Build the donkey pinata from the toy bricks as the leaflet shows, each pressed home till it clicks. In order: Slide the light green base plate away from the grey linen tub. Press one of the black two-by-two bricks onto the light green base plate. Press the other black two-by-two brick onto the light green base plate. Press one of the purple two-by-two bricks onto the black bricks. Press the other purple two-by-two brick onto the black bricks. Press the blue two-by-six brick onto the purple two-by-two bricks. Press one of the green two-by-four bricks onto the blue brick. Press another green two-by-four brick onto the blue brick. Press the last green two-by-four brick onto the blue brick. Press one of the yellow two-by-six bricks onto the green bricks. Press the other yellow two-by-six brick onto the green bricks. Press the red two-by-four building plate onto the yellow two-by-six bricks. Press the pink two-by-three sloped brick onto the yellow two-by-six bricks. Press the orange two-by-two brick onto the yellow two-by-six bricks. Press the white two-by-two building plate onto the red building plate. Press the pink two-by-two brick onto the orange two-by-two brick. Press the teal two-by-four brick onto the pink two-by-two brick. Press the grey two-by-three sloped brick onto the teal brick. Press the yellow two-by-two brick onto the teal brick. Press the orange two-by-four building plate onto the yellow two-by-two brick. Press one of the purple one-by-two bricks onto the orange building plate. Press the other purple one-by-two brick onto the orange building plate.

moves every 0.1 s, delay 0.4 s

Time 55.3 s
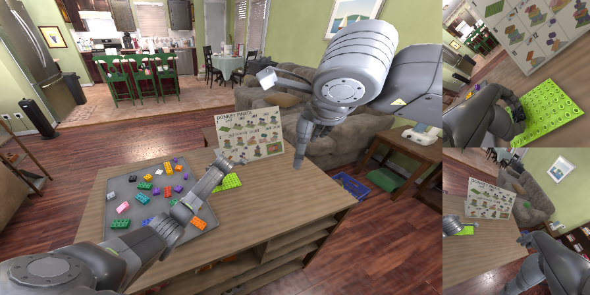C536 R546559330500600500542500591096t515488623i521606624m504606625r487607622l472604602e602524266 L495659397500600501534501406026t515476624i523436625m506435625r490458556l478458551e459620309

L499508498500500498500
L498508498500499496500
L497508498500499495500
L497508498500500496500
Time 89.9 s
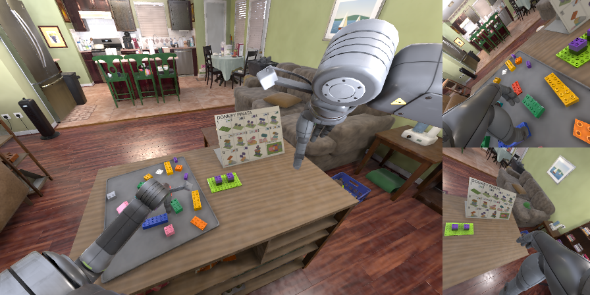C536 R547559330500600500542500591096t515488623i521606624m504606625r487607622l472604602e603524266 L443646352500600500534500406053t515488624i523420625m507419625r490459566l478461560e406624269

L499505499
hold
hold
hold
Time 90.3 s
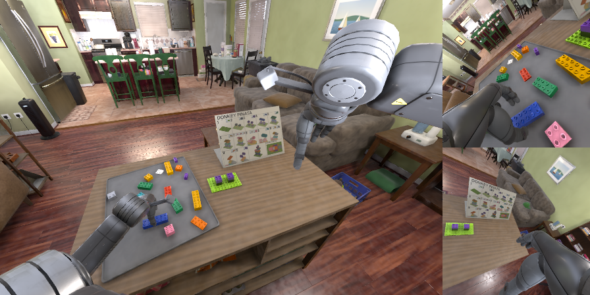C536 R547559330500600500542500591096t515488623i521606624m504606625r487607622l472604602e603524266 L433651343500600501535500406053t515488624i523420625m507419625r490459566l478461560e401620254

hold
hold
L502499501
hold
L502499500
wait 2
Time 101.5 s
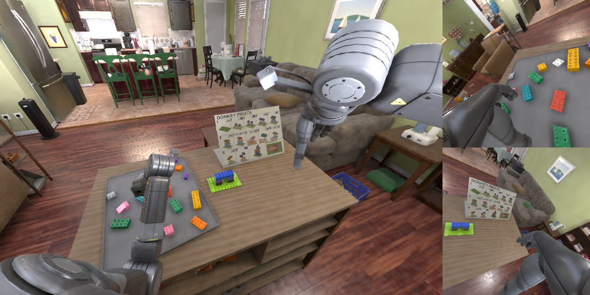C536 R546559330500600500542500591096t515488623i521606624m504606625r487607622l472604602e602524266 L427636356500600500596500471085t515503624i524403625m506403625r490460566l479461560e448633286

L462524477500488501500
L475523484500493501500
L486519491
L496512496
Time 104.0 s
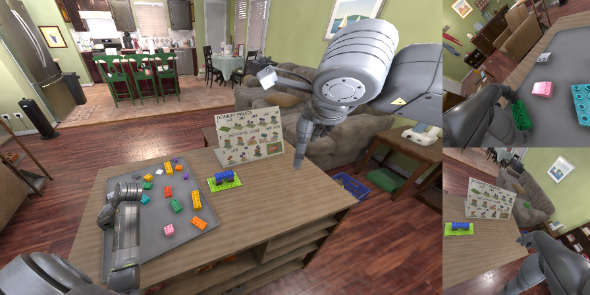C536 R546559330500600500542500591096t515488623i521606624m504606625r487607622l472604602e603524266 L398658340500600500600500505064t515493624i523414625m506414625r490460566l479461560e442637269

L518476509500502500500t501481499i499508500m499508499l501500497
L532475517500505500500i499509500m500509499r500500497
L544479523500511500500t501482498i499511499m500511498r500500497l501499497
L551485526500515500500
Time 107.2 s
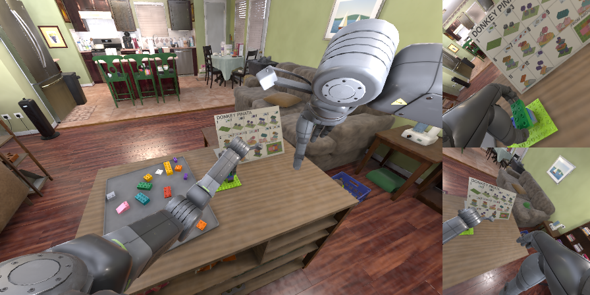C536 R546559330500600500542500591096t515488623i521606624m504606625r487607622l472604602e602524265 L511641401500600500531500405059t515491624i523417625m506417625r490458556l478458551e471609316

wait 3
L499500498500501500500
L498502498
L498503499500501500500
L499503499
L500502499
L500502499
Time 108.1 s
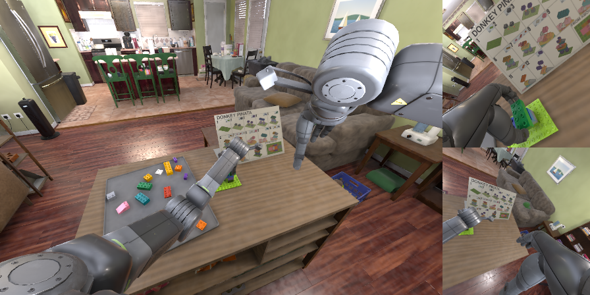C536 R546559330500600500542500591096t515488623i521606624m504606625r487607622l472604602e602524265 L510641401500600500531500405059t515491624i523417625m506417625r490458556l478458551e471610316

hold
hold
hold
L500502498t501478497i500511499m500510498r500499500
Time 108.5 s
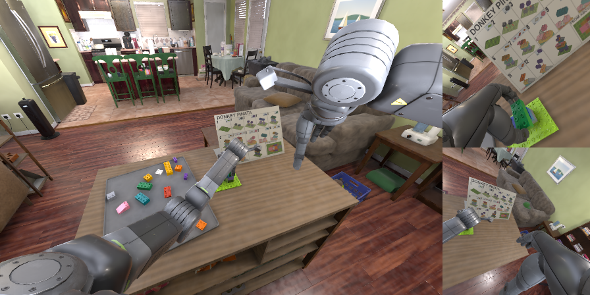C536 R546559330500600500542500591096t515488623i521606624m504606625r487607622l472604602e602524265 L510643401500600500530500405059t515491624i523417625m506417625r490458556l478458551e470610316

L500504498t501473496i499513499m500513497
L500506498t501472496
L500507499
L500508499
hold
L499506498
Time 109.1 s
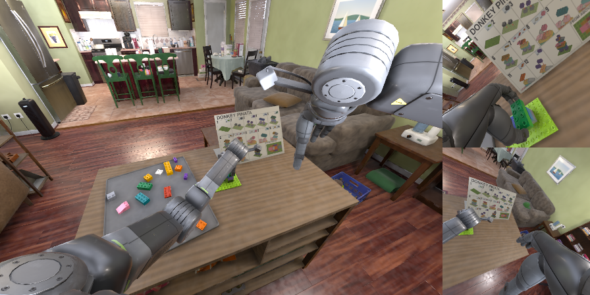C536 R546559330500600500542500591096t515488623i521606624m504606625r487607622l472604602e602524266 L510643402500600500530500405058t515490624i523417625m506417625r490457556l478458551e470610316

hold
L499504498
L499503498
L499502498
L499500498
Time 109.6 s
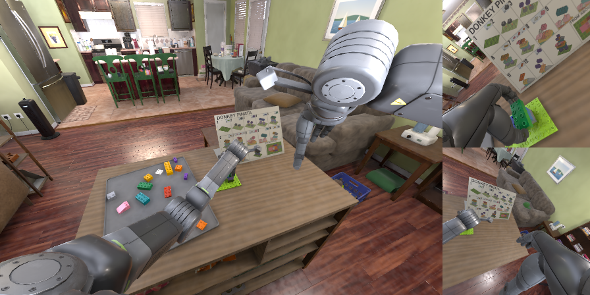C536 R546559330500600500542500591096t515488623i521606624m504606625r487607622l472604602e602524266 L510644402500600500530500405058t515490624i523417625m506418625r490457556l478458551e471610316

hold
hold
Lt501479497i500510499m500510498
L500499498t500493500i500503500m500503500
Lt500501500i500499500m500499500
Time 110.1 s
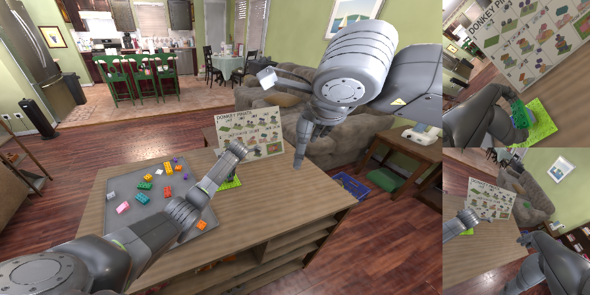C536 R546559330500600500542500591096t515488623i521606624m504606625r487607622l472604602e602524266 L510644402500600500530500405058t515490624i523417625m506417625r490457556l478458551e470610316

Lt500501500i500499500m500499500
L500497499t500502500i500498500m500498500
L499495499t500502500i500498500m500498500
L498491499t500505500i500494500m500494500r500501501l500501501
L494487498t500509500i500489500m500490500r500500503
L482484497501499500500t500509500i500490500m500490500r500502506l501502505e483502503
L467484495501496500500r500501504l501501503e474505502
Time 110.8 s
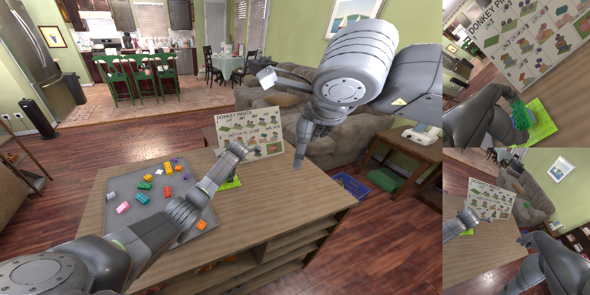C536 R546559330500600500542500591096t515488623i521606624m504606625r487607622l472604602e602524265 L510644401500600499530500405063t515493624i523415625m506415625r490457556l478458551e470611315

L453490494500490500500r500502506l501501506e471508499
L447496494500485500500r500501505
L444502493500482500500r500501503l500501504
L444503493500481500500r500500502l500500502
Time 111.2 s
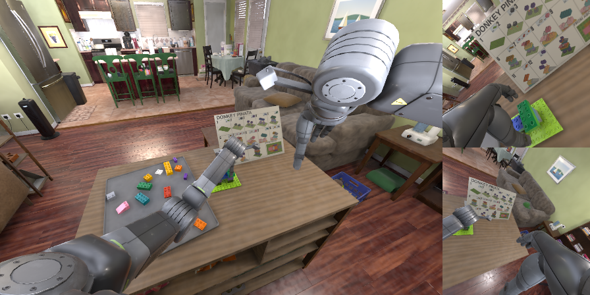C536 R546559330500600500543500591096t515488623i521606624m504606625r487607622l472604602e602524265 L505639401500600500531500405083t515502624i523405625m506405625r490458560l478460554e468611316

L445504493499481500500
L444505493499481500500
L443505493500480501500
L444505493500481501500
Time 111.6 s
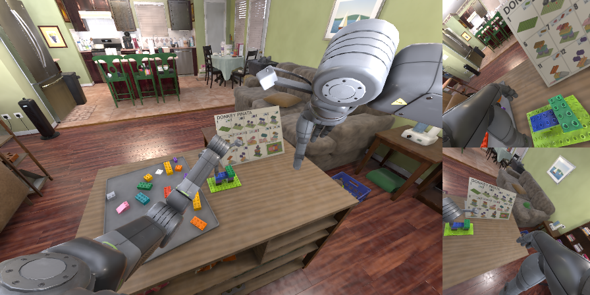C536 R546559330500600500542500591096t515488623i521606624m504606625r487607622l472604602e602524265 L485638399500600501549500413085t515504624i523404625m506404625r490460565l478461559e457615314

L444504493500480501500
L445504492500481500500e478501496
L445504492500481500500e478500496
L444504493500481500500e479499497
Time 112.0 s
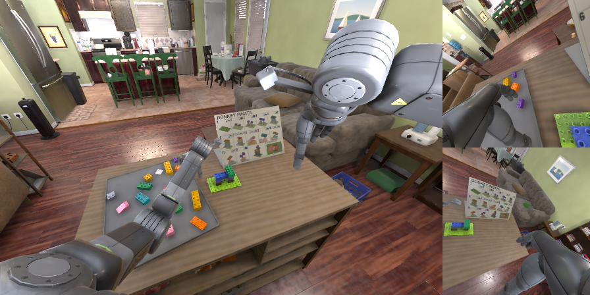C536 R546559330500600500542500591096t515488623i521606624m504606625r487607622l472604602e602524265 L463641396500600500570500429085t515504624i523404625m506404625r490460566l478461559e448618311

L445505493500481501500e482498498
L444505493500480501500e482496499
L445505493500481501500
L446506492500481500500
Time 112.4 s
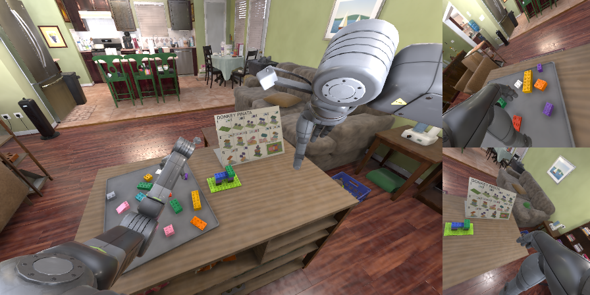C536 R546559330500600500542500591096t515488623i521606624m504606625r487607622l472604602e602524265 L442643394501600500586500449085t515504624i523404625m506404625r490460566l478461559e440618309

L450509493500485500500
L457513494500489500500
L471515496500494501500
L485515497
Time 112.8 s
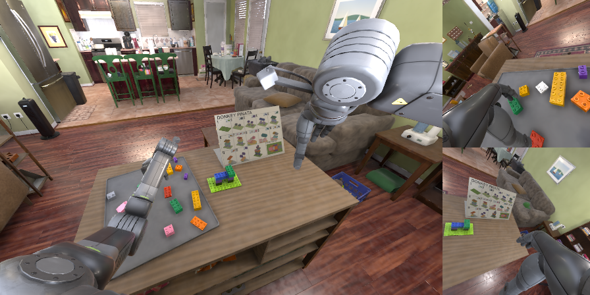C536 R547559330500600500542500591096t515488623i521606624m504606625r487607622l472604602e603524265 L420645391500600500596500473085t515504624i523404625m506404625r490460566l478461559e433617308

L495509498
L499503498
hold
hold
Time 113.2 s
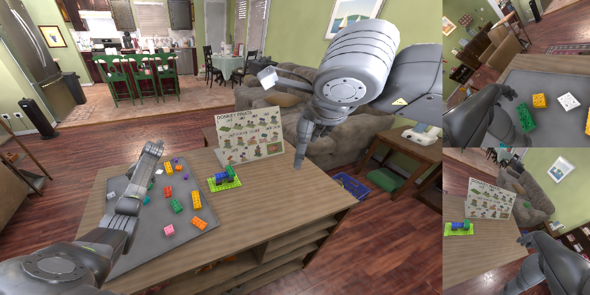C536 R547559330500600500542500591096t515488623i521606624m504606625r487607622l472604602e603524265 L405651389500600500599500487085t515504624i523404625m506404625r490460566l478461559e428616308

hold
hold
hold
L502498499
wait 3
L500504498t500497500i500503500m500503500
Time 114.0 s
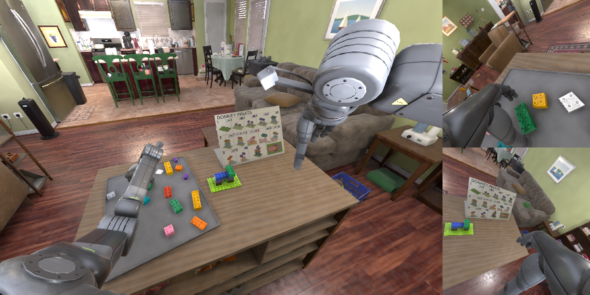C536 R547559330500600500543500591096t515488623i521606624m504606625r487607622l472604602e603524265 L404653389500600500599500487085t515504624i523404625m506404625r490460566l478461559e428616307

L499510497501499500500t500495500i500505500m500505500
L499513496i500505500m500505500
L500511497t500495500i500505500m500505500
L501506498t500495500i500505500m500505500
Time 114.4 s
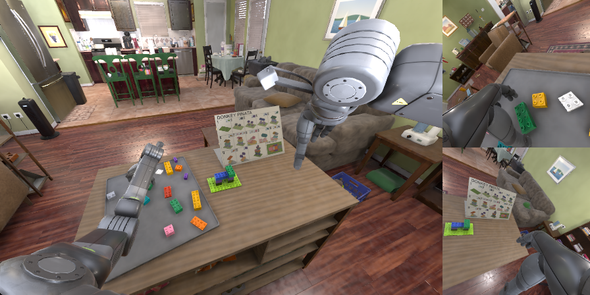C536 R547559330500600500542500591096t515488623i521606624m504606625r487607622l472604602e603524265 L404653389500600500599500487085t515504624i523404625m506404625r490460566l478461559e428616307

L501502499t500495500i500505500m500505500
L500499499500500500500t500495500i500505500m500505500
L500498499t500496500i500505500m500505500
Lt500496500i500505500m500505500
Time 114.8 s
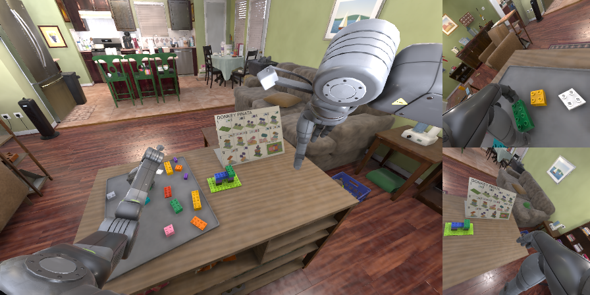C536 R547559330500600500542500591096t515488623i521606624m504606625r487607622l472604602e603524265 L404658389500600500599500487073t515498624i523410625m506410625r490460566l478461559e428618306

L501497499t501500500i500505500m500505500
L502490499t500497500i500501500m500501500
L506482499t500489500i500503500m500503500r500500498l501500499
L519474501500503500500t500481499i500505500m500505499r500500497l501500497
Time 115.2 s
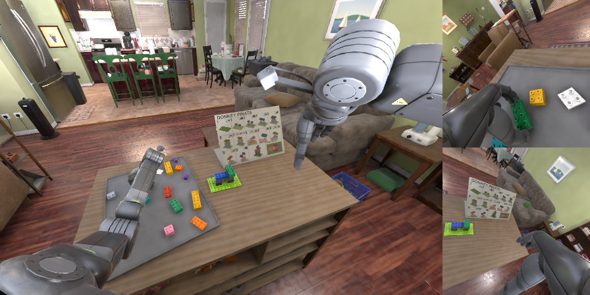C536 R547559330500600500542500591096t515488623i521606624m504606625r487607622l472604602e603524265 L404658389500600500599500487062t515493624i523416625m506416625r490460566l478461559e429618306

L534472502500507500500t501481499i500508500m500507499
L547475503500512500500t501482498i499510499m500509498r500500497
L553480503500517500500m500510498r500500497l501500498
L556485504500520500500l501499498e512503501
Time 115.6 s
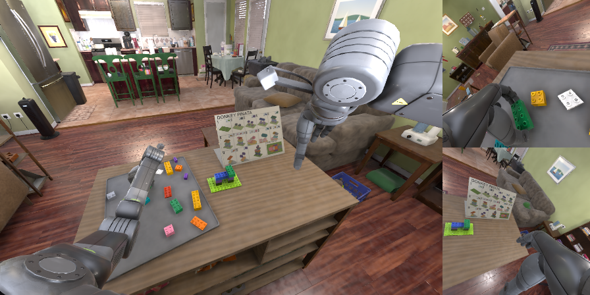C536 R547559330500600500542500591096t515488623i521606624m504606625r487607622l472604602e603524265 L406654389500600500599500487060t515492624i523417625m506417625r490460565l479461559e429617306

L557487505500521500500r500500497l500500498
L557488504500521500500l500500498
L557487504500522499500r500499497l500500498
L556487504500521499500
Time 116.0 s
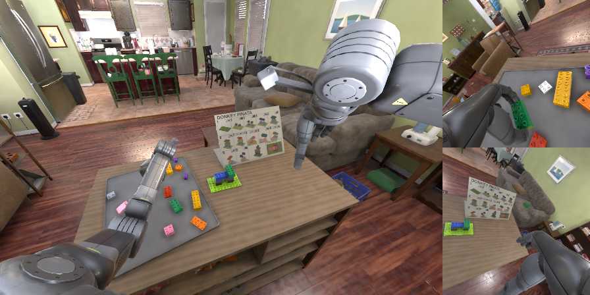C536 R547559330500600500543500591096t515488623i521606624m504606625r487607622l472604602e603524265 L423646390500600500595500470059t515491624i523418625m506417625r490460561l479460556e433618307

L556487504500521500500
L557488504500521500500r500499498l500499498
L557488504500521500500
L557487504500521499500
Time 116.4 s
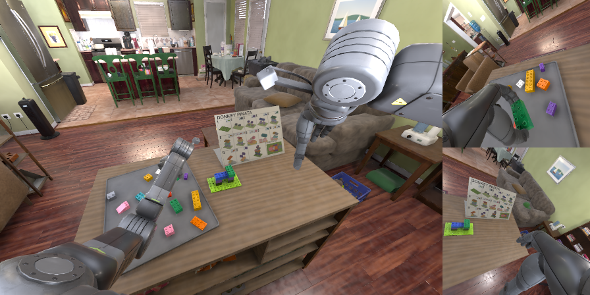C536 R547559330500600500543500591096t515488623i521606624m504606625r487607622l472604602e603524265 L446641393500600500583500444059t515491624i523418625m506417625r490459559l479460553e439619308

L556487504500521500500r499499499l500499499e519492510
L557488504500521500500e520490510
L556489504500520500500e522490510
L555492504500518499500e525490508
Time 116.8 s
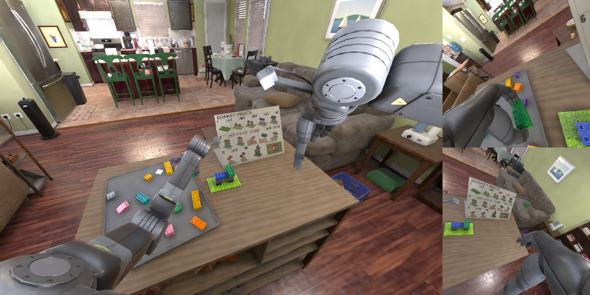C536 R546559330500600500543500591096t515488623i521606624m504606625r487607622l472604602e602524265 L468637395500600500564500423059t515491624i523418625m506417625r490458556l478459551e447618311

L549498503500514499500e524491506
L535505502501509499500
L521511500
L508509500
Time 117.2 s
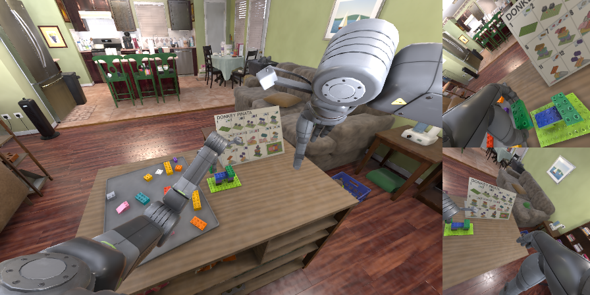C536 R546559330500600500543500591096t515488623i521606624m504606625r487607622l472604602e602523265 L490633397499600500540500408059t515491624i523418625m506417625r489458556l478458551e455614315

L502504499
hold
hold
hold
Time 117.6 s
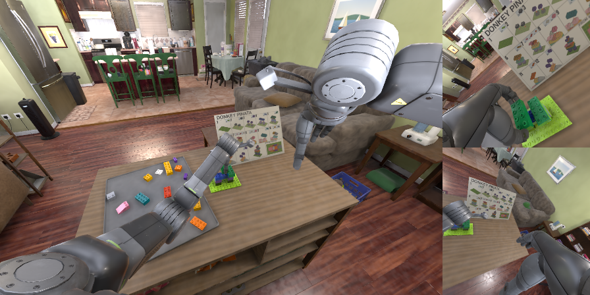C536 R546559330500600500542500591096t515488623i521606624m504606625r487607622l472604602e602524265 L502636398500600500530500404059t515491624i523418625m506417625r489458556l478458551e462612316

hold
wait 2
L499499499
hold
hold
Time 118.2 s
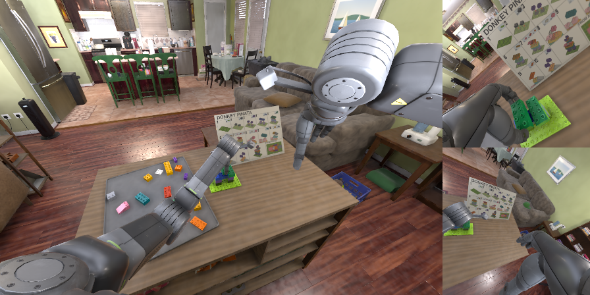C536 R546559330500600500542500591096t515488623i521606624m504606625r487607622l472604602e602524265 L502636398500600500530500405059t515491624i523418625m506417625r489458556l478458551e462613315

L500498499
hold
L500499499
L499501500
L499505500500499501500
L499508500
L501510499
L501510499
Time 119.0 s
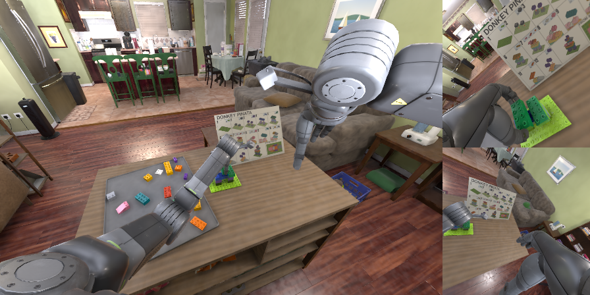C536 R546559330500600500542500591096t515488623i521606624m504606625r487607622l472604602e602524265 L502636399500600500530500405059t515491624i523418625m506417625r489458556l478458551e462613315

L502508499
L502505499
L501502499
L500502499
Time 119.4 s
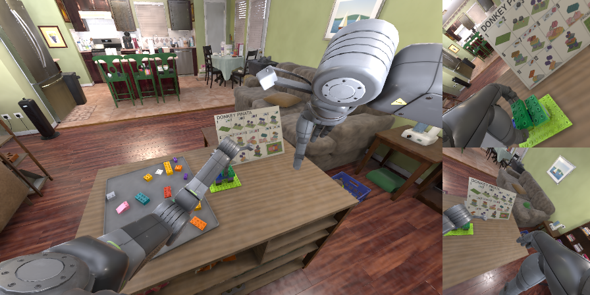C536 R546559330500600500542500591096t515488623i521606624m504606625r487607622l472604602e602524265 L502640399499600500531500405059t515491624i523418625m506417625r489458556l478458551e462613315

L500501499t502481499r500499500
L500501498
L500500499
L500500499
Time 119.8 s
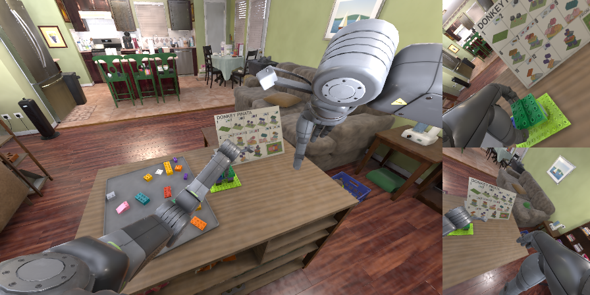C536 R546559330500600500542500591096t515488623i521606624m504606625r487607622l472604602e602524265 L502642399499600500531500405059t515491624i523418625m506417625r489458556l478458551e463614314

hold
hold
L500502499t502474496i499512499m500512498
L500503499t502473496i499513499
L500505499t502472496
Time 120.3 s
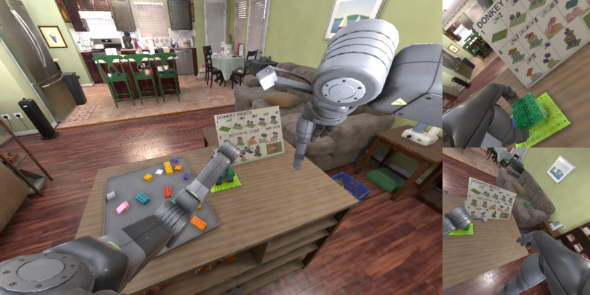C536 R546559330500600500542500591096t515488623i521606624m504606625r487607622l472604602e602524266 L502643399500600500531500405059t515491625i523418625m506418625r490457556l478458550e463614314

L500506498m500513498
L500507498
L500508498
hold
hold
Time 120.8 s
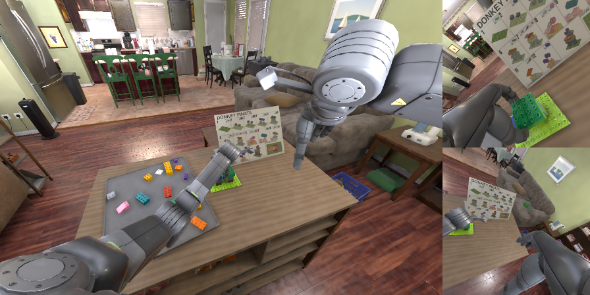C536 R546559330500600500542500591096t515488623i521606624m504606625r487607622l472604602e602524266 L502643400500600501531501405058t515491625i523418625m506418625r490457556l478458550e463614314

L500504498
L500502498
L500501498
L500500498
hold
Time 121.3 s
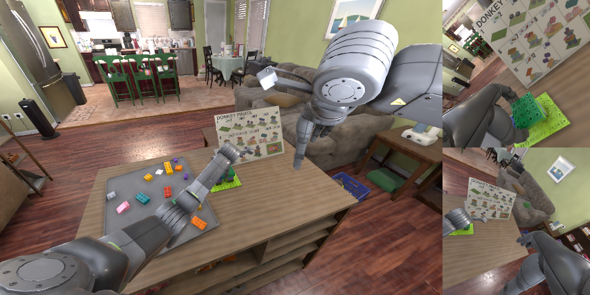C536 R546559330500600500543500591096t515488623i521606624m504606625r487607622l472604602e602524266 L502644400500600501531501405058t515490625i523418625m506418625r490457556l478458550e463614314

hold
L500499498t501486499i500507500m500507499
Lt499500500i500501500m500501500
Lt500501500i500499500m500499500
L499498499t500501500i500498500m500498500
L499497499t500501500i500498500m500498500
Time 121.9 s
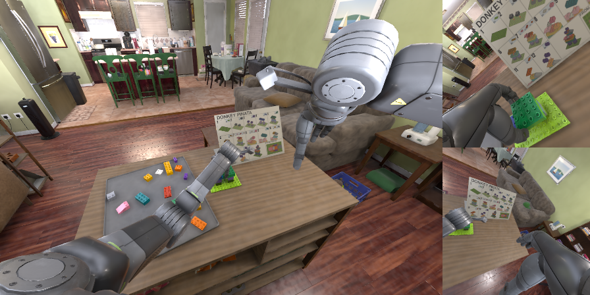C536 R546559330500600500542500591096t515488623i521606624m504606625r487607622l472604602e602524266 L502644399500600500531500405058t515490625i523417625m506417625r490457556l478458550e463614314

L499495499t500502500i500497500m500497500
L499491498t500508500i500492500m500492500r500502503l500501503
L495486496t500510500i500489500m500489500r500501503
L484485487500499499500i500491500r500502507l501502506
L470487478500497500500m500495500r500500504l501501503
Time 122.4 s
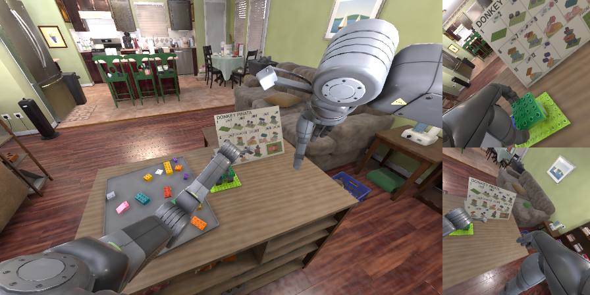C536 R546559330500600500542500591096t515488623i521606624m504606625r487607622l472604602e602524265 L502644399499600500531500405063t515493625i524415625m506415625r490457556l478458550e463614314

L459494470500494500500
L454500467500491500500r500500502l501501503
L453506466499490500500e465519476
L453508466499489500500r500500502e464516474
